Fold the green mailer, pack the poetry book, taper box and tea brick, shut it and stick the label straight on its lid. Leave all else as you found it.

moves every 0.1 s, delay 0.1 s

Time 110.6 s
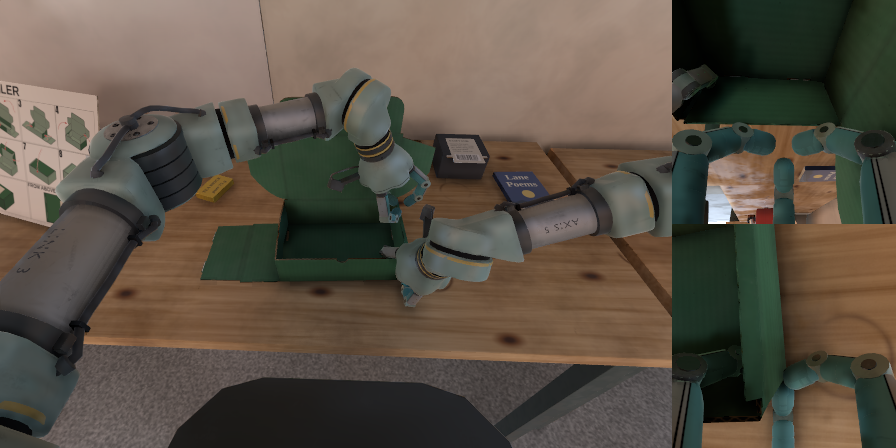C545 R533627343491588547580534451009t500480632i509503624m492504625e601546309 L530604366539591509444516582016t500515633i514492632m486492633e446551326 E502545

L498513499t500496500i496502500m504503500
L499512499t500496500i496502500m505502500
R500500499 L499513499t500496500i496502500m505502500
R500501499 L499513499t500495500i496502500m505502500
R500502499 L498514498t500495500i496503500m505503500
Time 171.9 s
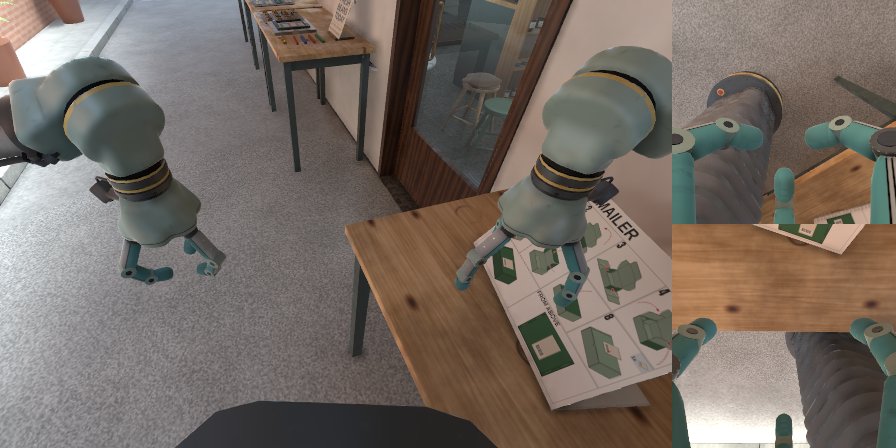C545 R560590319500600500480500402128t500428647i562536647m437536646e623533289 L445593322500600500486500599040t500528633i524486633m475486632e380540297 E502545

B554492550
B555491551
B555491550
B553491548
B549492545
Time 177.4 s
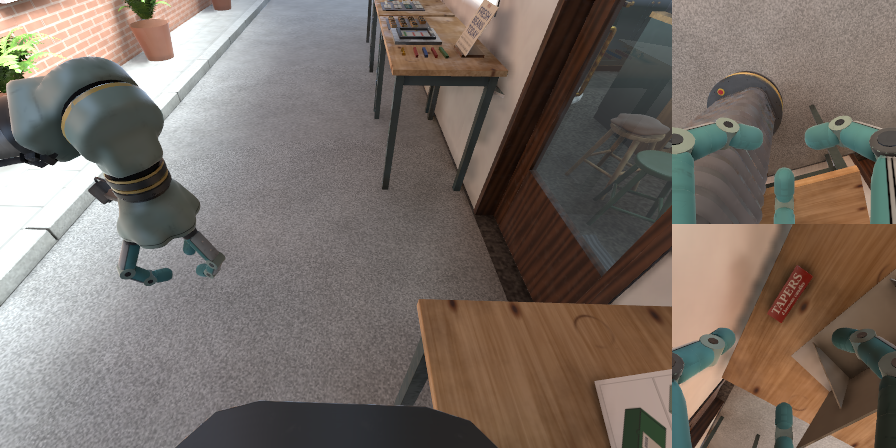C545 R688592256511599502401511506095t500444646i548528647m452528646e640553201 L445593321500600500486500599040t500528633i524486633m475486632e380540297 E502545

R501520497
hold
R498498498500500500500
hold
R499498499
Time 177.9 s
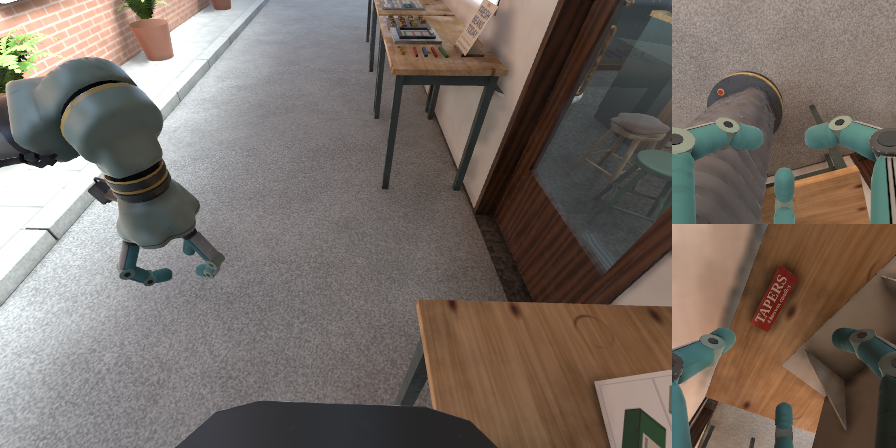C545 R689603254500600500400500509095t500444646i548528647m452528646e641553203 L445593321500600500486500599040t500528633i524486633m475486632e379540296 E502545

hold
Re500495502 Le501500501
Re500489501
Re499483499
Re500481501
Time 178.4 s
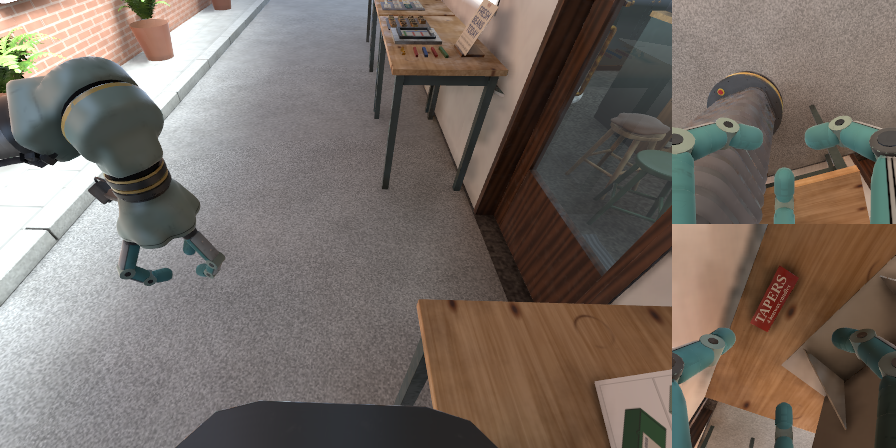C545 R690603254500600500400500509095t500444646i548528647m452528646e641552203 L445593321500600500486500599040t500528633i524486633m475486632e379540297 E502545

Re499480501
Re499481502
Re499483502
Re499481503
R499498499e499480504
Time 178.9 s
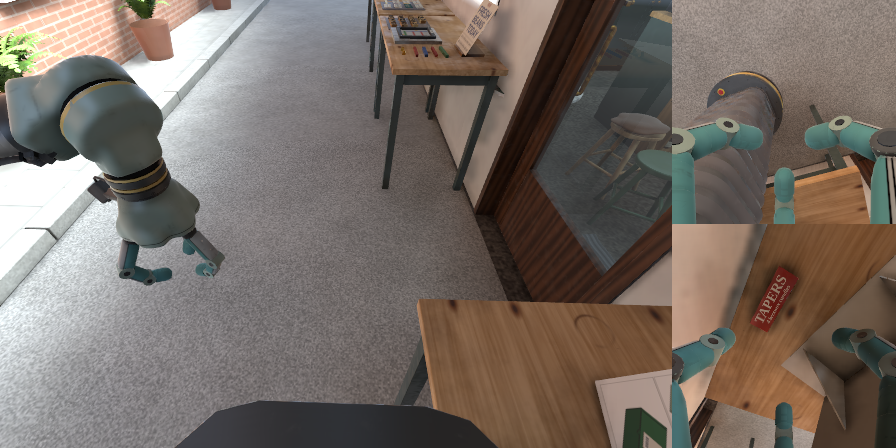C545 R690603254500600500400500509095t500444646i548528647m452528646e640543203 L445592321500600500486500599040t500528633i524486633m475486632e379540297 E502545

Re499481505
hold
hold
hold
R501519498
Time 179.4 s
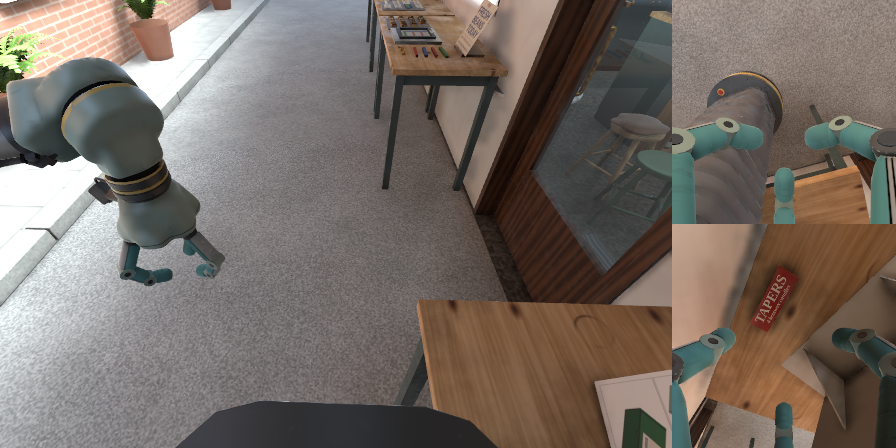C545 R690603254500600500400500509095t500444646i548528647m452528646e640537204 L445593321500600500486500599040t500528633i524486633m475486632e379540297 E502545

R502539497
R502557497
R503559497
R503558497
R503556496
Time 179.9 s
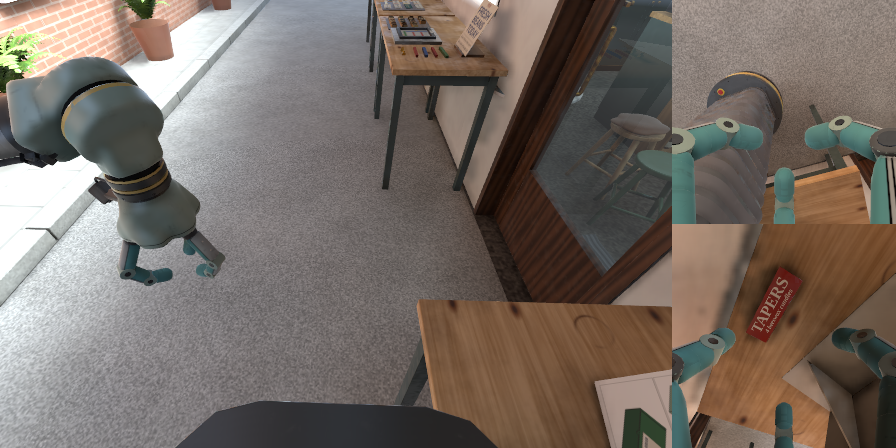C545 R691619253499600500400499509095t500444646i548528647m452528646e641543206 L445593321500600500486500599040t500528633i524486633m475486632e379540297 E502545

R503552497
R503547497500501499500
R504542498
R503538498
R502525499
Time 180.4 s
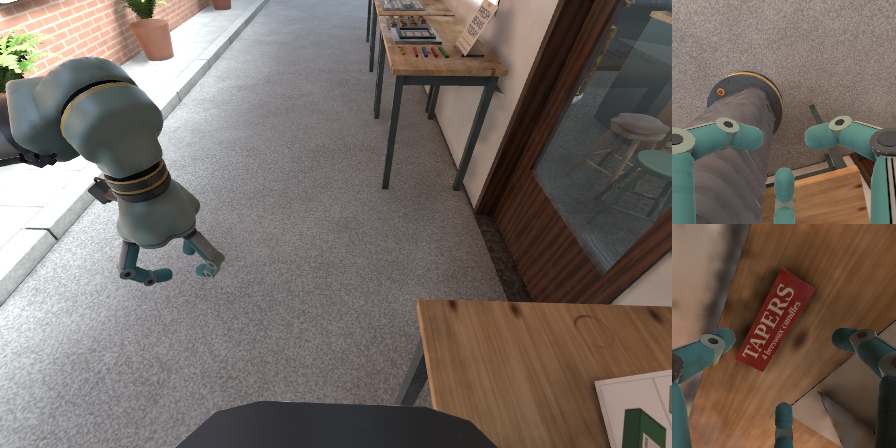C545 R692642252500600500401500510095t500444646i548528647m452528646e643550213 L445593321500600500486500599040t500528633i524486633m475486632e379540297 E502545

R501512499500500500500
hold
R499498499
hold
hold
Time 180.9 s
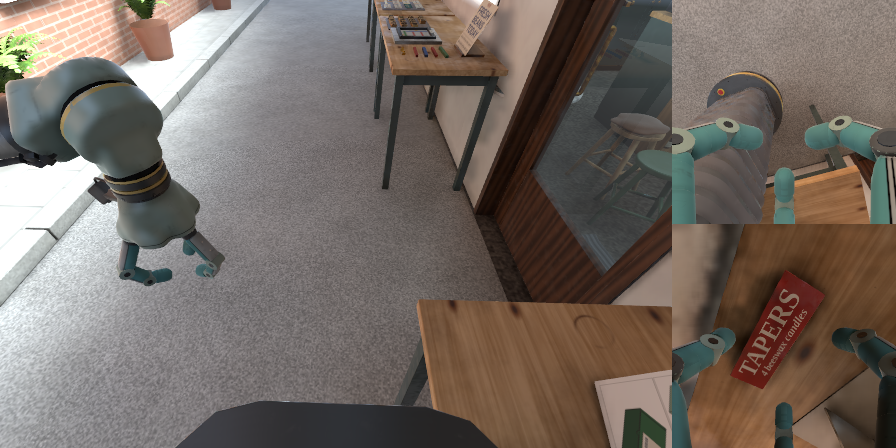C545 R693649252500600500401500510095t500444646i548528647m452528646e644553217 L445593321500600500486500599040t500528633i524486633m475486632e379540297 E502545

hold
R498498499
hold
hold
R498498500
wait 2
R499498499
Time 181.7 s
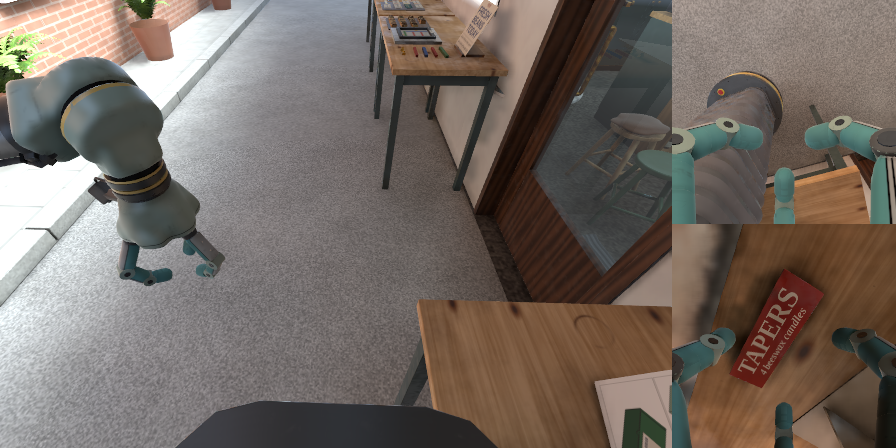C545 R693649252500600500401500510095t500444646i548528647m452528646e644553217 L445593321500600500486500599040t500528633i524486633m475486632e379540297 E502545

R500504498
R501514498
R502522498
R503524498
R502522498
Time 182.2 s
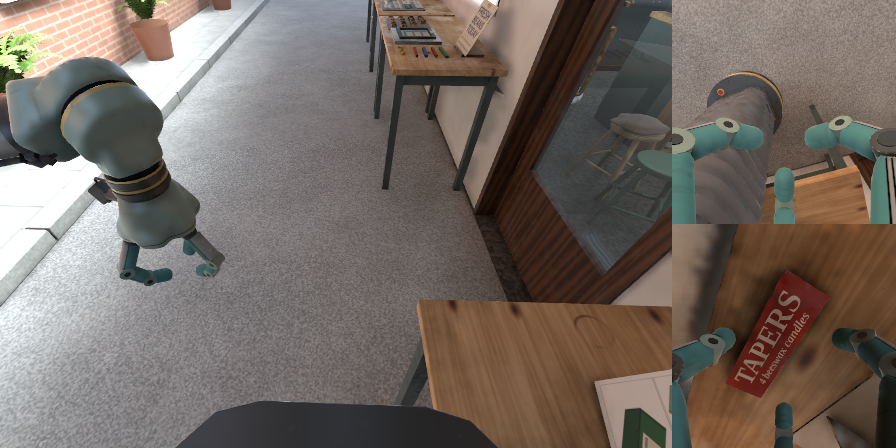C545 R693654252500600500401500510095t500444646i548528647m452528646e645554220 L445593321500600500486500599040t500528633i524486633m475486632e379540297 E502545

R501518498
R500515499
R499513498
R499510499
R499506499
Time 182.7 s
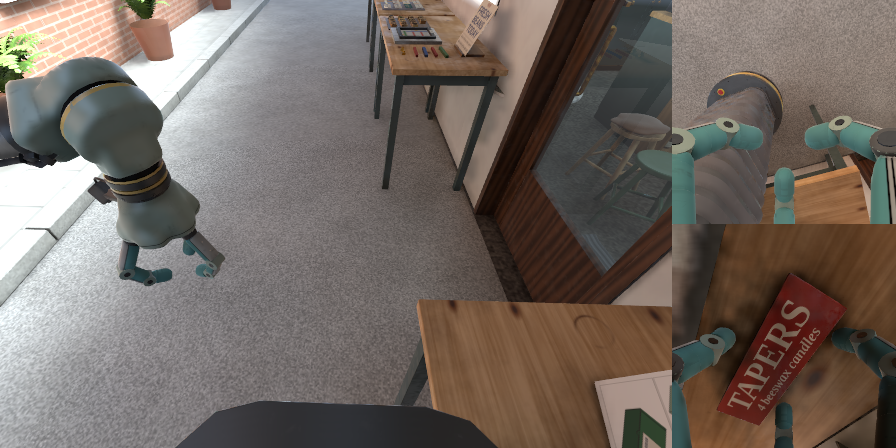C545 R694663252500600500401500510095t500444646i548528647m452528646e645558228 L445593321500600500486500599040t500528633i524486633m475486632e379540297 E502545

hold
hold
hold
Rt500505500i497498500m504498500
Ri496498500m505497500
Rt500505500i496498500
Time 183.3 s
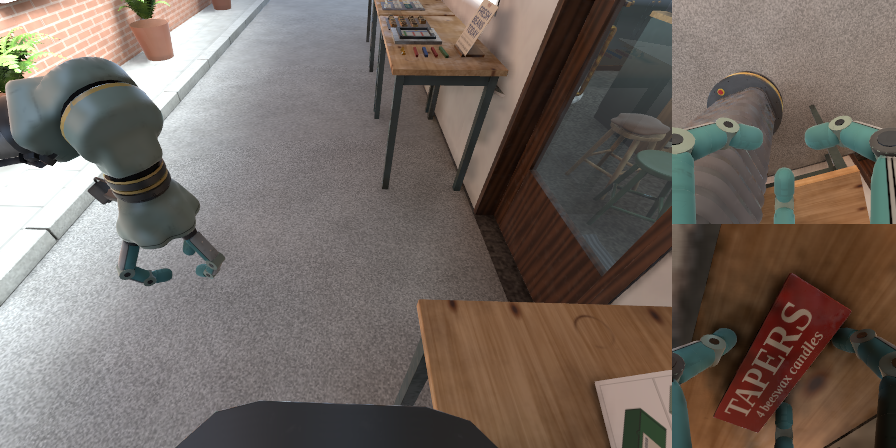C545 R694664252500600500401500510092t500447646i547527647m453527646e645559231 L445593321500600500486500599040t500528633i524486633m475486632e379540297 E502545

Rt500505500i496497500m505497500
Rt500505500i496497500m505497500
Rt500505500i496497500
Rt500505500i496498500m504497500
Rt500505500i496498500m504498500
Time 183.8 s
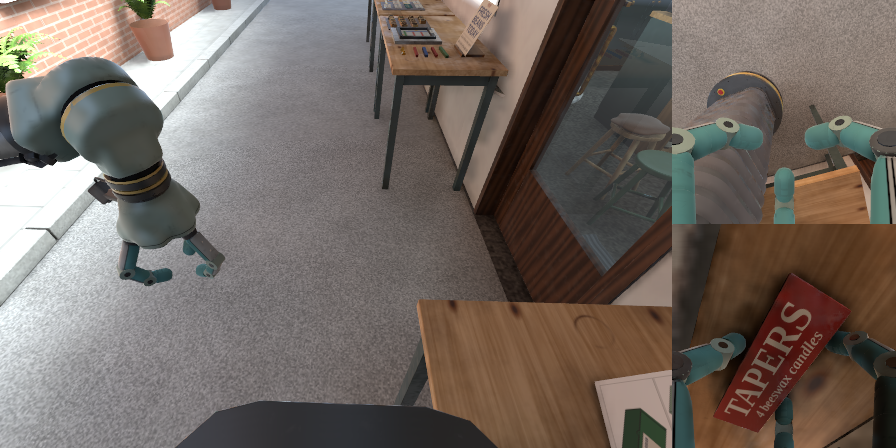C545 R694664252500600500401500510078t500454646i542524647m459524646e645559231 L445593321500600500486500599040t500528633i524486633m475486632e379540297 E502545

Rt500505500i496498500m504498500
Rt500505500i496498500m504498500
Rt500499500i496498500m504497500
Ri496497500m499500500
Rt500499500i496497500m499500500
Ri496497500
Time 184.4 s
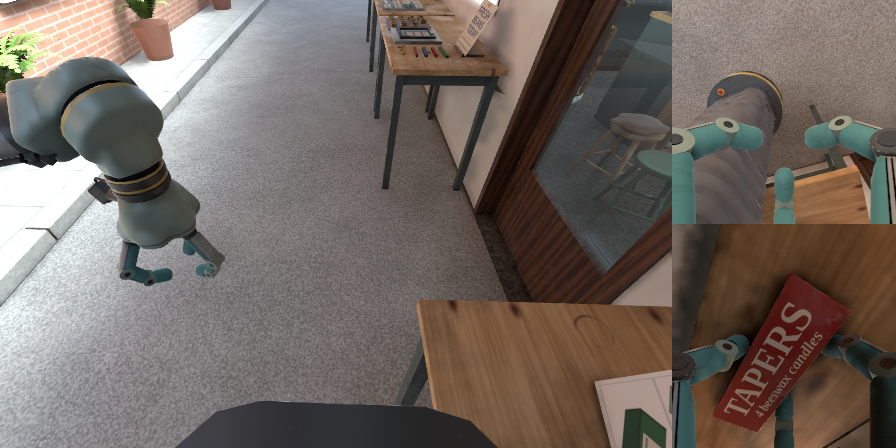C545 R694664252500600500401500510070t500457647i537522647m463522646e645559231 L445593321500600500486500599040t500528633i524486633m475486632e379540297 E502545

Ri496497500
Rt500503500m503498500
Rt500507499i493496498m508495499
Rt500511498i489493497m513493498
Rt500511498i489493497m511493498
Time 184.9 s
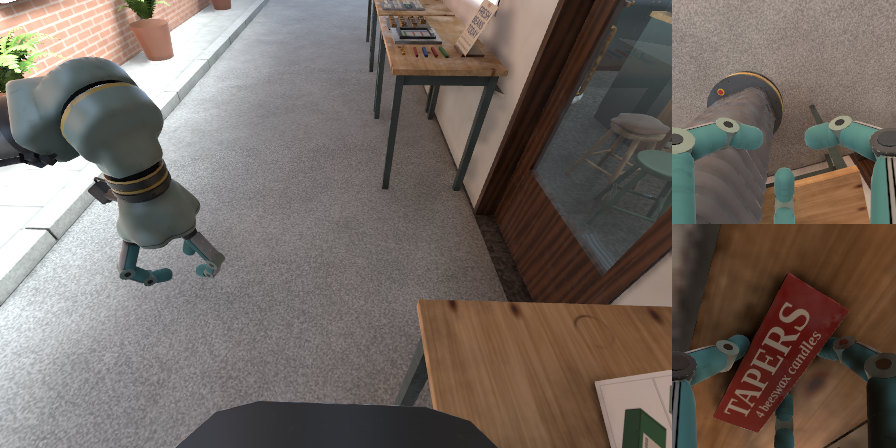C545 R694664252500600500401500510064t500458647i532520646m466521646e645559231 L445593321500600500486500599040t500528633i524486633m475486632e379540297 E502545

Rt500514497i491491497m509492497
Rm506492498
Rt500513497i495490498m504491498
Ri496490498
hold
R498496500
R497485503i497489498m503490498
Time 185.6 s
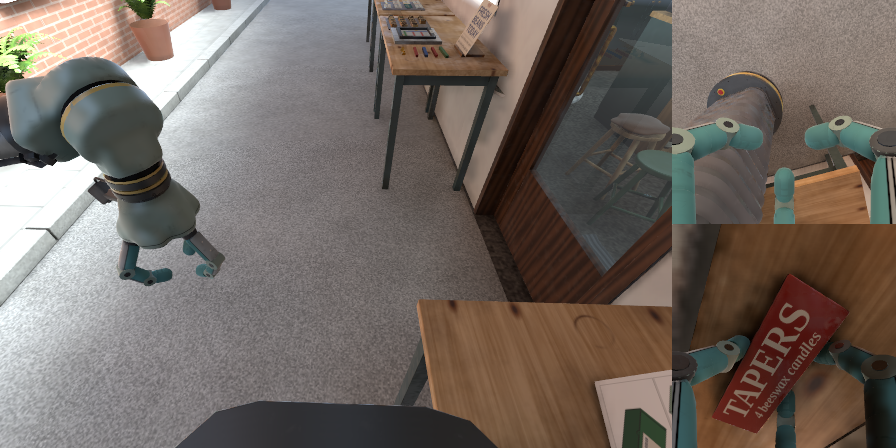C545 R694664252500600500401500510058t500459647i528519645m471519645e645559231 L445593321500600500486500599040t500528633i524486633m475486632e379540297 E502545

R495472508e500487481 Le501500500
R495458520m502491498
R494450530500499500500
R494445540501499499500i498489498m501491499
R494445543501498499500
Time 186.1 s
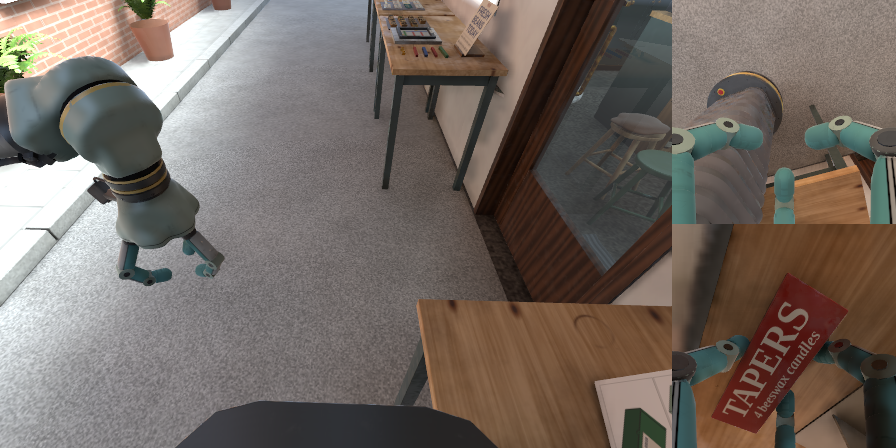C545 R693653258500600500400500510058t500458647i528518645m471519645e645554224 L445593321500600500486500599040t500528633i524486633m475486632e379539297 E502545

R493444542501498498500
R492444540501497497500
R491443538502496496500
R490443538503496495500
R490442537503496495500
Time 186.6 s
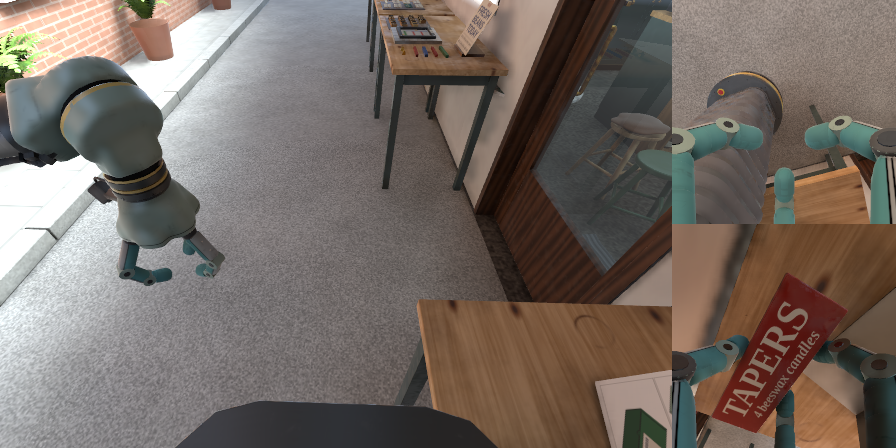C545 R690629275503600501400503506058t500458647i529518645m471518646e645550222 L445593321500600500486500599040t500528633i524486633m475486632e379539296 E502545

R489442537503495494500
R487443537503494494500
R484444537503493494500
R478446537503491494500
R472449537502489494500
